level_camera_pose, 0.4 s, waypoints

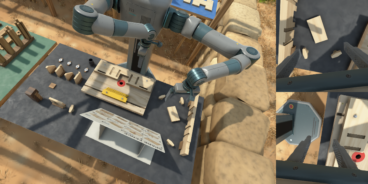R 129 818 687, 0 100 0, -35 0 -94, 65. L 350 806 400, 0 100 0, -100 0 -3, 128. Base. Camera 1748, 11 87 48, 99 -13 0
R532705422500600500465500406065 L588702350500600500400500497128 B500500500

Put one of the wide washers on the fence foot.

L587702350500600500400500497128 B430556500
